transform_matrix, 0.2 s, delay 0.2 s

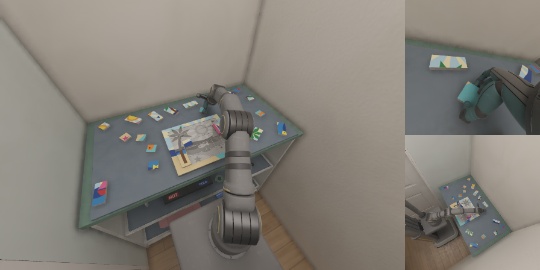R 659 -171 14, 9 40 -91, 83 -53 -15, 24, tips 13 13 91, 14 63 91, 5 37 59. Base. Camera 12 125 583, 61 -28 -74, -41 -91 0
matrix: 0.547 0.833 0.086 0.659 0.748 -0.532 0.396 -0.171 0.376 -0.152 -0.914 0.014; gripper: 0.024; thumb: 0.013 0.013 0.091; index: 0.014 0.063 0.091; middle: 0.005 0.037 0.059
base: 0.000 0.000 0.000

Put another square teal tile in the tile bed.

matrix: 0.460 0.887 0.039 0.641 0.807 -0.436 0.398 -0.166 0.370 -0.152 -0.916 0.057; gripper: 0.009; thumb: 0.013 0.022 0.089; index: 0.015 0.055 0.089; middle: 0.005 0.037 0.056
